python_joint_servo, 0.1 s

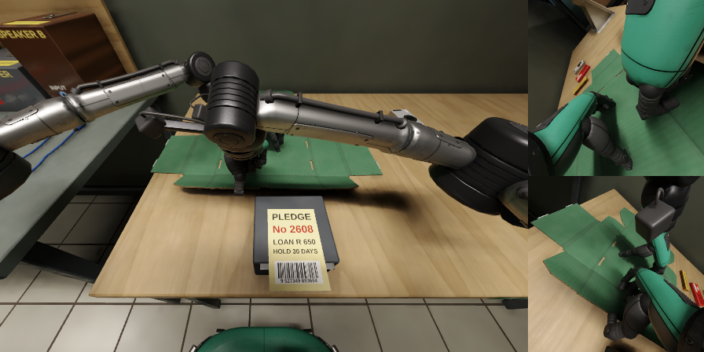R joints 101 19 -77 113 57 -102 86, 474 50 34, -15 1 -99, 99 1 -15, 28, tips 16 17 107, 16 77 108, 6 43 74, -10 40 66, -21 39 59. L joints 107 32 -86 80 112 -61 -49, 609 18 13, 8 -3 -100, -1 100 -3, 96, tips 10 12 123, 20 -103 125, 2 -104 124, -12 -104 122, -28 -102 103. Torso joints 95. Base. Head 0 30. Camera 232 0 332, 65 0 -76, 0 -100 0
right.servo_j([1.762, 0.335, -1.340, 1.976, 1.002, -1.773, 1.507])
right.gripper.move(0.028)
right.move_thumb(0.016, 0.017, 0.107)
right.move_index(0.016, 0.077, 0.108)
right.move_middle(0.006, 0.043, 0.074)
right.move_ring(-0.010, 0.040, 0.066)
right.move_little(-0.021, 0.039, 0.059)
left.servo_j([1.861, 0.561, -1.500, 1.399, 1.949, -1.067, -0.862])
left.gripper.move(0.096)
left.move_thumb(0.010, 0.012, 0.123)
left.move_index(0.020, -0.103, 0.125)
left.move_middle(0.002, -0.104, 0.124)
left.move_ring(-0.012, -0.104, 0.122)
left.move_little(-0.028, -0.102, 0.103)
torso.move(0.095)
base.move(0.000, 0.000, 0.000)
head.move(0.001, 0.518)

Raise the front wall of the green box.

right.servo_j([1.766, 0.328, -1.297, 1.888, 1.074, -1.769, 1.433])
right.gripper.move(0.012)
right.move_thumb(0.014, 0.021, 0.103)
right.move_index(0.016, 0.078, 0.108)
left.servo_j([1.837, 0.541, -1.514, 1.365, 1.950, -1.073, -0.885])
left.move_thumb(0.015, 0.008, 0.124)
left.move_index(0.021, -0.102, 0.125)
left.move_middle(0.004, -0.103, 0.125)
left.move_ring(-0.013, -0.104, 0.122)
torso.move(0.093)
